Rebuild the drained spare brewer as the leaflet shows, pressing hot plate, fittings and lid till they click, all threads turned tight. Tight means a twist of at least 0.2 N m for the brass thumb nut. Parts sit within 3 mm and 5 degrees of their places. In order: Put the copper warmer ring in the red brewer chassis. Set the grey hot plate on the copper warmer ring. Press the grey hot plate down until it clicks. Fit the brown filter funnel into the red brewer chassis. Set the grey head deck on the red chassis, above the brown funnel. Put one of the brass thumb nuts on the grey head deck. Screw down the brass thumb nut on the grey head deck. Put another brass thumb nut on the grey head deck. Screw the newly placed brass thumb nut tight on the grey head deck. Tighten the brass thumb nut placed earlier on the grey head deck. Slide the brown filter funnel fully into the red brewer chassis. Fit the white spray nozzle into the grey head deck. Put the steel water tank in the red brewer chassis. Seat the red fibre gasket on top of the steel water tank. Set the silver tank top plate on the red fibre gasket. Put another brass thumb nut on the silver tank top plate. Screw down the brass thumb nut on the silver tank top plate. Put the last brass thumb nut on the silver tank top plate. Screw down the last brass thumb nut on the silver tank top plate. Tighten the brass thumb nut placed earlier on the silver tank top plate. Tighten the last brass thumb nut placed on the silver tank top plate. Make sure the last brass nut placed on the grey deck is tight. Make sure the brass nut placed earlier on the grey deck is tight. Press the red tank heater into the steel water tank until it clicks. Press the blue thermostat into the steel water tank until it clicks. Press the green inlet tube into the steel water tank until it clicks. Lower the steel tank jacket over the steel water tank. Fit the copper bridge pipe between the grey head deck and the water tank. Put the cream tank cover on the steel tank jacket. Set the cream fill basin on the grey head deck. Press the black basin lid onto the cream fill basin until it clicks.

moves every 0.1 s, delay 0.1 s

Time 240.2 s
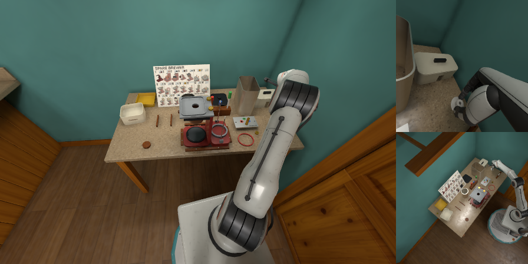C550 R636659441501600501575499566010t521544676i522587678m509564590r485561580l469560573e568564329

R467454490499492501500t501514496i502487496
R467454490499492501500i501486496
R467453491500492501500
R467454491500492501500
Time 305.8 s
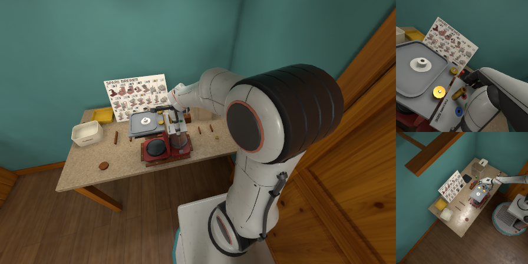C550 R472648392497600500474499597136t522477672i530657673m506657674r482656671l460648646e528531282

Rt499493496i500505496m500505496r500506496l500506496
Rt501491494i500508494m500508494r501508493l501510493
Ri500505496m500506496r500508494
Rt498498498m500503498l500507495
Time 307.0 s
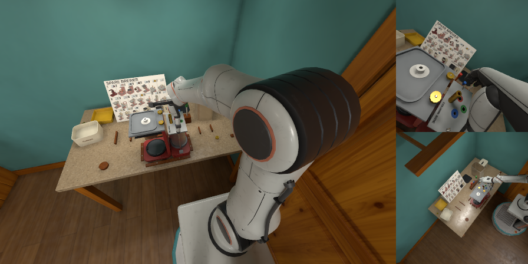C550 R472639392497600500474499597136t521469665i530664666m506665668r482666663l461658638e530531279

R501477499r500499500
R501483500
R500490500
R500495500
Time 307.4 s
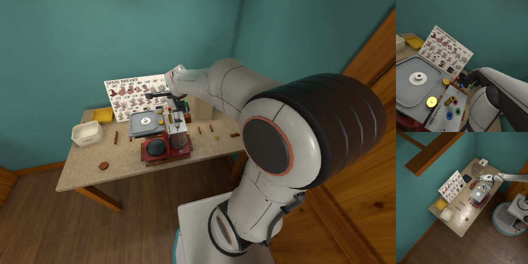C550 R472630392497600500474499597136t521469665i530664666m506665668r482666663l461658638e531530275

hold
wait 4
R502500500
hold
hold
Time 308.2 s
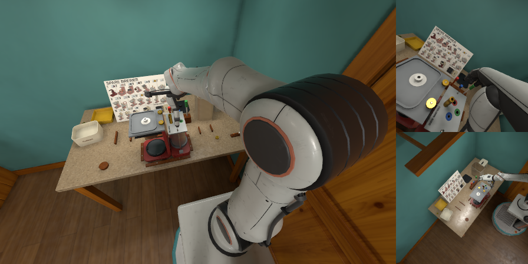C550 R472629392497600500474499597136t521469665i530664666m506665668r482665663l461658638e531530275

R501499499
hold
Rt500500501i499500501m500498500
Rt500503503i497496504m500476503r500488503l499502499
Rt504508506i495490507m500427487r500441501l501473513
Rt502513508i494486508m502409456r502402467l506421505
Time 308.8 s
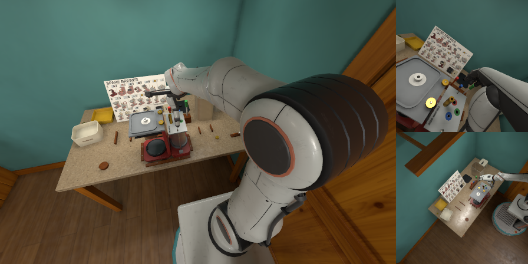C550 R472629392497600500474499597136t521469666i529664668m506657669r482662664l461659638e531530275

Rt500513507i495488506m503434440r504416433l510403465
Rt498508504i497493503m503474457r502459441l507437433
Rr501495471l503481449
Rm500499494r501500491l500500480
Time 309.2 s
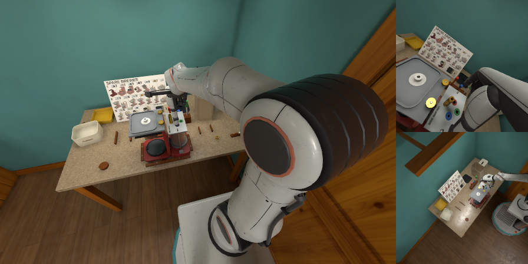C550 R472629392497600500474499597104t522482675i522650676m508564616r485558613l469561621e531530275

Rr501501495l500501496
R503499501t500507502i500495502r500499496l501500498
R508499504500499500500t500513502i500489502r500500498
R516499508500498500500t500514501i500490501
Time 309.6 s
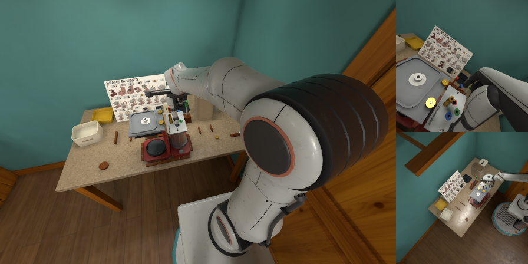C550 R472629392497600500474499597097t522486676i522647677m508562606r486557595l469555585e531530275

R526500513500497499500i500490500
R535500517500496499500i500489500
R542499519500495500500i500488500
R546502519500495500500t500502498i500488500
